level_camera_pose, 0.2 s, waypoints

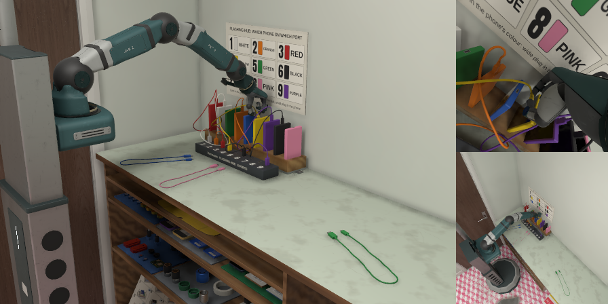R 109 568 2136, 1 100 8, 80 -5 60, 1, tips 17 35 107, 18 58 108, 7 45 63. Base. Camera 732, 0 32 95, 100 1 0
R527642784501600508580495560001t500500500i500500500m500500500 B500500500

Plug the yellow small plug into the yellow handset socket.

R528642782502600506580495560001t501512493i502490494m500500501
